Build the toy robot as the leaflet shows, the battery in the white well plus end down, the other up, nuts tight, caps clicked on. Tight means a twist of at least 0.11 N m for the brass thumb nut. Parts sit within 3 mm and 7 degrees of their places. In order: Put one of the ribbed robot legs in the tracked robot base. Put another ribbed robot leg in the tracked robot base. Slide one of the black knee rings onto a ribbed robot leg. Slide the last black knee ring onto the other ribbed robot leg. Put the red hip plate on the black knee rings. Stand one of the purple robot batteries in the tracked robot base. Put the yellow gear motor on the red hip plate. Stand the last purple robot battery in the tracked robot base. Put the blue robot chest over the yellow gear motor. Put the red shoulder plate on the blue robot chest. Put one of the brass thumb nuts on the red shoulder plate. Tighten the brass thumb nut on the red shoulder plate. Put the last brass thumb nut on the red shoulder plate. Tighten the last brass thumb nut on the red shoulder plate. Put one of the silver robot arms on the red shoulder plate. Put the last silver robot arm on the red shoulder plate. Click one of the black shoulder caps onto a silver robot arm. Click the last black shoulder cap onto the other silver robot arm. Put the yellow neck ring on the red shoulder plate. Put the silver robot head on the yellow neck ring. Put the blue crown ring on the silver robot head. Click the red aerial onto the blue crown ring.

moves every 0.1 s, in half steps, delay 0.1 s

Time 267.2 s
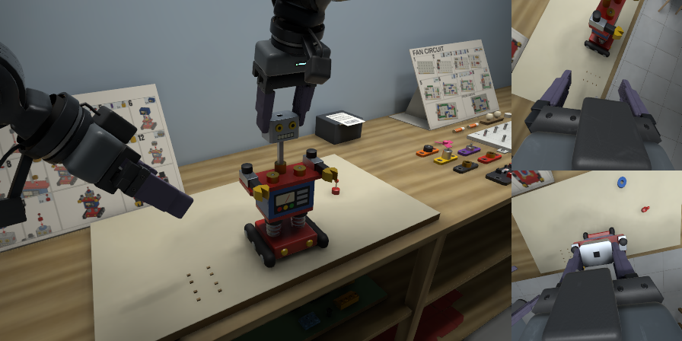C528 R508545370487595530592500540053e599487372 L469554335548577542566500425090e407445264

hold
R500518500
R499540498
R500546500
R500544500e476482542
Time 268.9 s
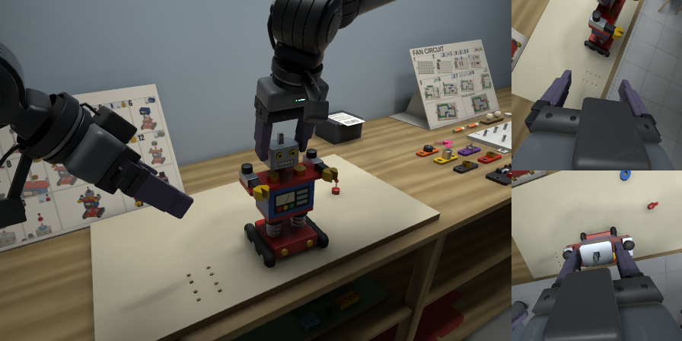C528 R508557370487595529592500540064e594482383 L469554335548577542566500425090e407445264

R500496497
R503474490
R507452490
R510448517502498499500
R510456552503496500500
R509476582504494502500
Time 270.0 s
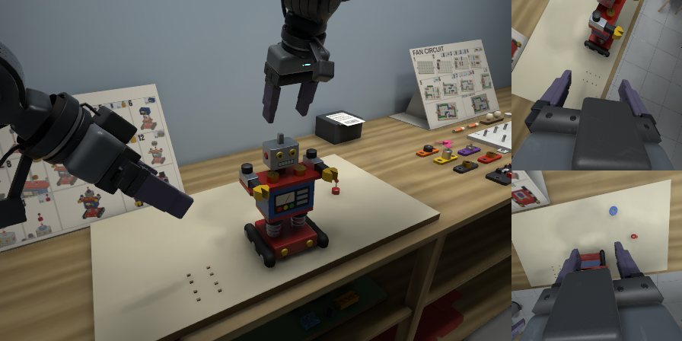C528 R512550396484593532589500546064e604478389 L469554335548577542566500425090e407445264

R504580561501496502500e486476535
R505584558502496503500
R502586555502496503500
R504586554501496502500
R503588552501496502500e454510494
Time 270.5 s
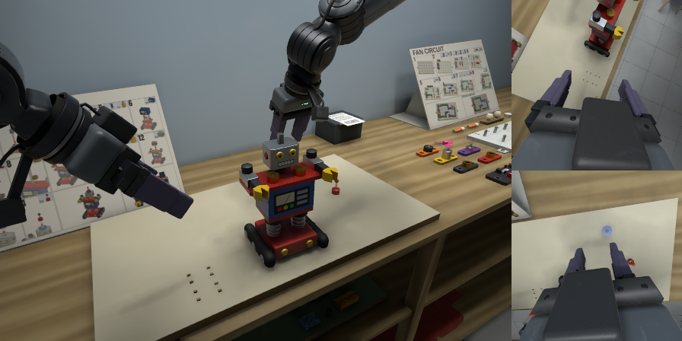C528 R514572414481593533587500550048e599472397 L469554335548577542566500425090e407445264

R503586549501496502500e446514489
R503574535501496502500e447518481
R502560516e454518476
R500536503
hold
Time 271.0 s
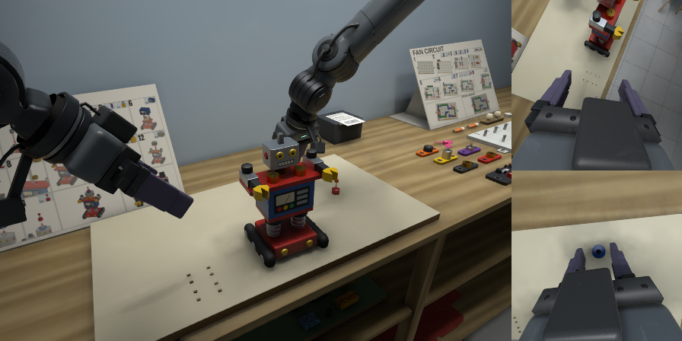C528 R515594426479592533585500553048e585476394 L469554335548577542566500425090e407445264

R502500499
hold
hold
hold
hold
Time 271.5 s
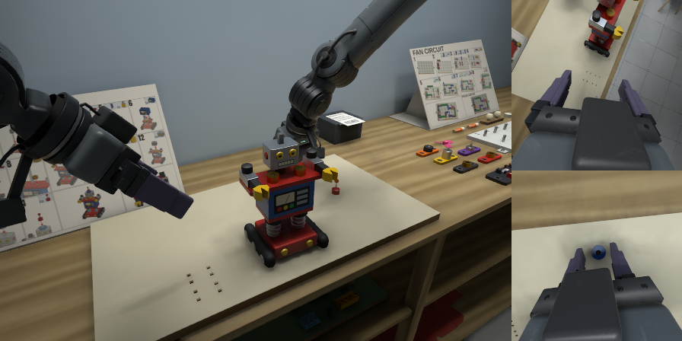C528 R515595426479592533585500553048e584477393 L469554335548577542566500425090e407445264

R500518500
R502532499
R500530497
R500522500
R500512500
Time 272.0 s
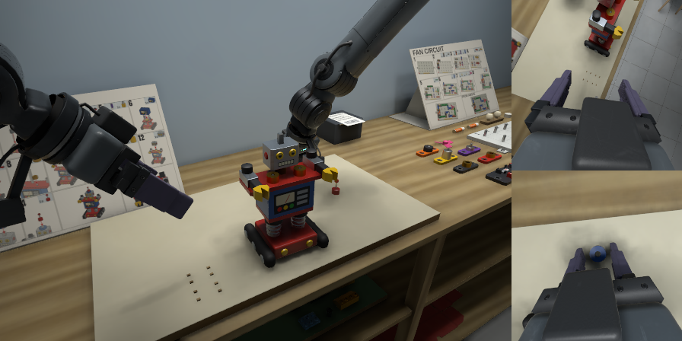C528 R515601426479592533585500553048e579479389 L469554335548577542566500425090e407445264

hold
hold
R500500500500500500474
hold
hold
hold
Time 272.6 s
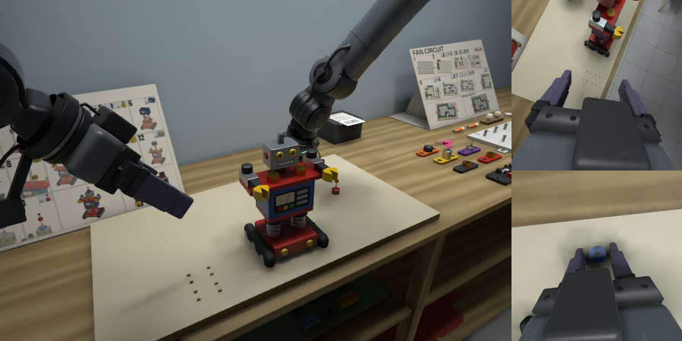C528 R515602426479592533585500553048e577479388 L469554335548577542566500425090e407445264

hold
hold
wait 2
R499472496
R498442487500498500500
R498424470500494500500e568474540
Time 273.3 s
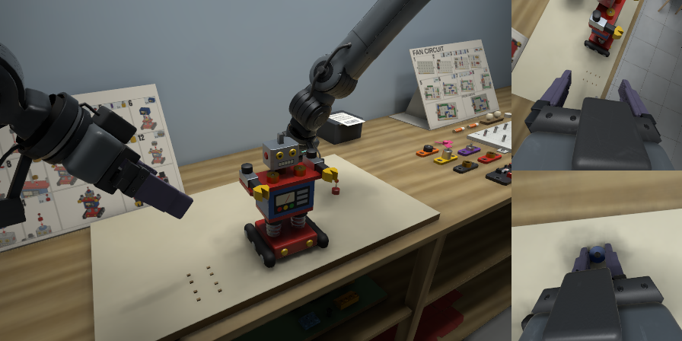C528 R514599425479592533585500553031e580479390 L468554335548577542566500425090e407445264

R493416446500490500500e564472535
R491416433500490500500e557478525
R491416433500490500500e547482518
R491416433500490500500e538484512
R491414435499490498500e530488508
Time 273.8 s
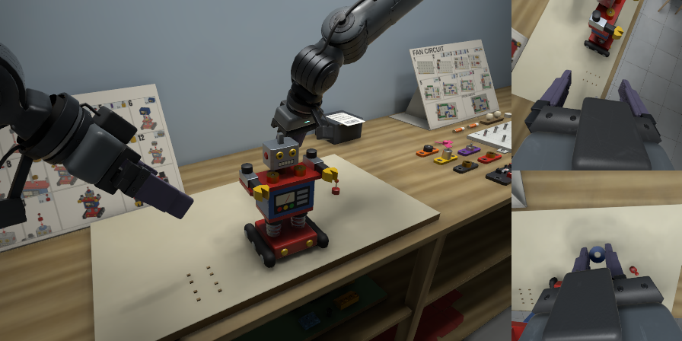C528 R513577411476592531580500560031e598472398 L469554335548577542566500425090e407445264

R491416433499490498500e524494503
R491416433500490500500e519500496
R490416431500490500500e513508488
R492420430500490500500e507518475
R489434419500488500500e498526467
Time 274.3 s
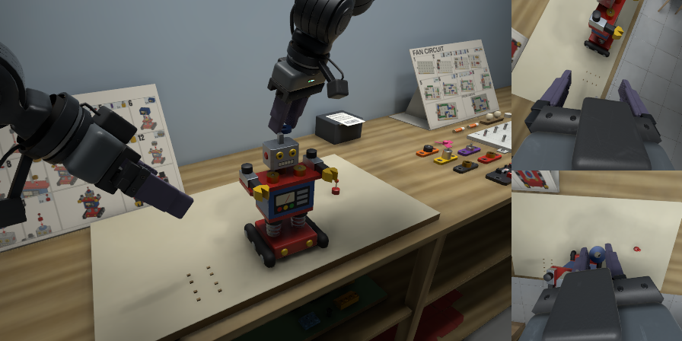C528 R510552392473592529574501567031e604471398 L469554335548577542566500425090e407445264

R488454410500486500500e486530463
R488486425500488500500e477518482
R493512449499492498500e475502503
R497514475e483496507
R499506491500498500500e495498503
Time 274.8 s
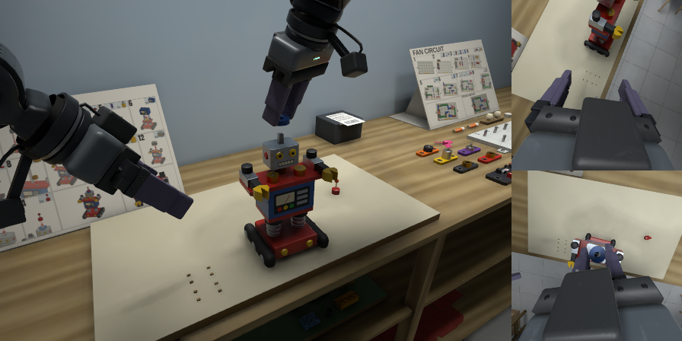C528 R507544372471592526567500574031e601476393 L469554335548577542566500425090e407445264

hold
hold
hold
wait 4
R500502500
R500506500
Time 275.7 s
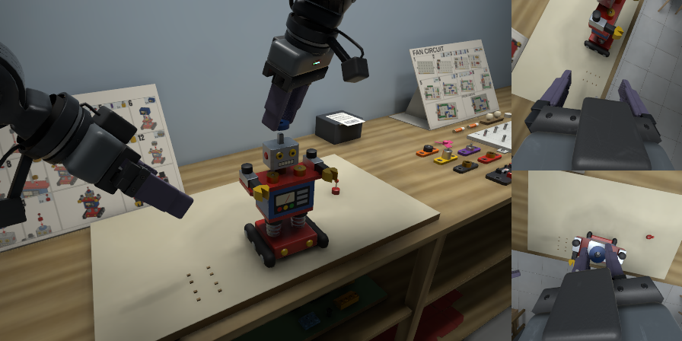C528 R507544371471592526566500575031e600475393 L469554335548577542566500425090e407445264

R500510500
R500510500
R500510500
R500512500
R501512502
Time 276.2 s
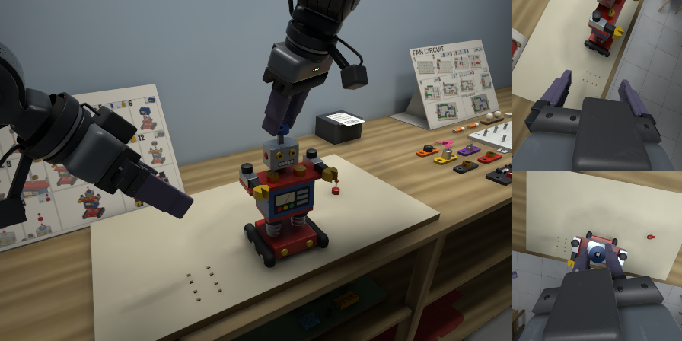C528 R507547371471592526566500575031e599474395 L469554335548577542566500425090e407445264

R501512502
R500510500
R500510500
R500512500
R500512500500502500500
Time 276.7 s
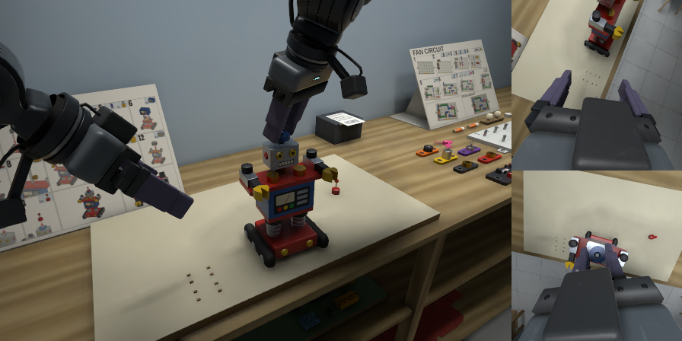C528 R507550371471592526566500575031e598473397 L469554335548577542566500425090e407445264

hold
R500502500
hold
hold
R500502500500500500510
R500502500500500500509
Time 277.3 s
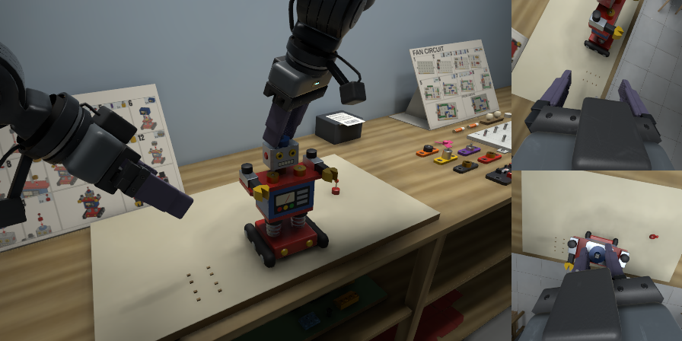C528 R507551371471592526567500574031e597473397 L469554335548577542566500425090e407445264

hold
hold
hold
hold
R502494499
R510474497
